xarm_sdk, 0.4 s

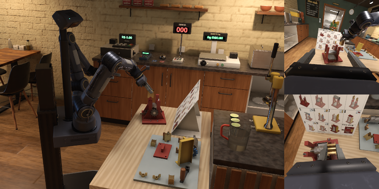R 522 -66 233, 61 -19 -77, -29 -96 1, 27. L 327 204 266, 82 -57 -7, -56 -82 11, 110. Base. Camera -22 -1740 886, 26 90 -36, 96 -27 3
right.set_servo_cartesian([522.1, -66.0, 233.2, 179.6, -39.9, -16.6])
right.set_gripper_position(208)
left.set_servo_cartesian([326.8, 203.8, 265.9, 121.7, -82.3, 23.5])
left.set_gripper_position(850)
base.move(0.0, 0.0, 0.0)

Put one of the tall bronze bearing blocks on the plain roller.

right.set_servo_cartesian([524.6, -56.7, 235.2, 180.1, -40.0, -14.5])
right.set_gripper_position(1)
left.set_servo_cartesian([326.7, 203.9, 266.1, 121.7, -82.4, 23.5])
base.move(0.1, 0.0, 0.0)
